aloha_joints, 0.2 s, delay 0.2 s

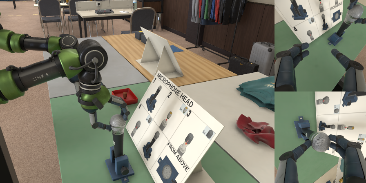R joints -8 -18 122 -1 -112 -4, 399 -172 208, 52 10 -85, 83 18 53, 43, tips 0 -31 145, 12 29 146, -12 30 146. L joints -15 -29 117 57 -73 40, 347 22 200, 57 -42 -71, -60 -80 0, 60, tips 0 39 146, 12 -38 147, -12 -37 147. Torso joints 816. Base. Camera 333 -773 632, 19 86 -46, 98 -21 1
[-0.259, -0.513, 2.033, 0.988, -1.275, 0.704, 0.47, 0.000, 0.039, 0.146, 0.012, -0.038, 0.147, -0.012, -0.037, 0.147, -0.144, -0.309, 2.123, -0.019, -1.949, -0.070, 0.34, 0.000, -0.031, 0.145, 0.012, 0.029, 0.146, -0.012, 0.030, 0.146, 0.816, 0.000, 0.000, 0.000]

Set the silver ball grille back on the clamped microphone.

[-0.261, -0.513, 2.033, 0.987, -1.273, 0.706, 0.48, 0.000, 0.039, 0.146, 0.012, -0.038, 0.147, -0.012, -0.037, 0.147, -0.326, -0.221, 2.046, 0.130, -1.877, 1.189, 0.23, 0.000, -0.003, 0.135, 0.012, 0.008, 0.140, -0.012, 0.008, 0.140, 0.816, 0.000, 0.000, 0.000]
